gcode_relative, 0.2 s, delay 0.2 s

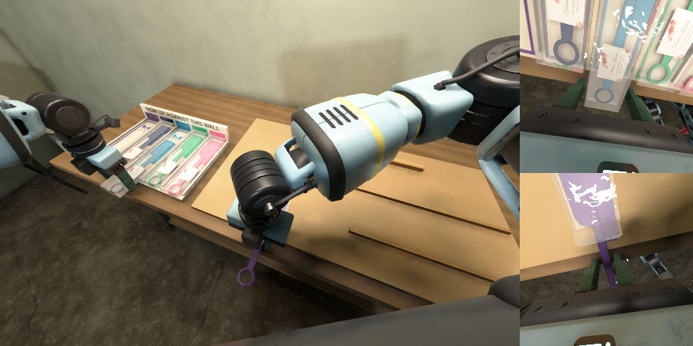R 380 -35 25, 2 -1 -100, -51 -86 0, 27. L 593 321 32, 0 0 -100, -52 -85 0, 72. Base. Head -8 49. Camera 218 -11 439, 65 -9 -75, -14 -99 0

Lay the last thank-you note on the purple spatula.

T1 G91 G1 X-0.4 Y-0.1 Z3.9
T2 G91 G1 X-3.5 Y2.2 Z0.4 A0.7 B1.0 C0.0 S71.6
